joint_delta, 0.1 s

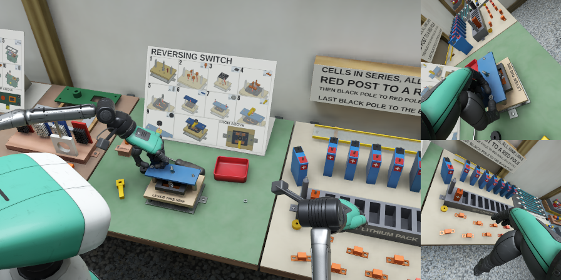R joints 74 65 -40 109 -113 89 -147, 534 -308 1069, 0 0 -100, 100 0 0, 96, tips 15 -12 123, 21 106 124, 4 106 125, -13 107 122, -28 104 102. L joints 123 75 -117 113 110 -51 -26, 476 234 949, -1 0 -100, -57 82 0, 6, tips 18 -32 106, 18 -62 107, 7 -43 74, -10 -40 66, -21 -39 59. Torso joints 226. Base. Camera -41 -550 1926, 50 52 -69, 68 -73 -5

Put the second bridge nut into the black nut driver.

R500500500499500500499500 L435433556386668383169499t500500500i500500500m500500500l500500500 B500500500
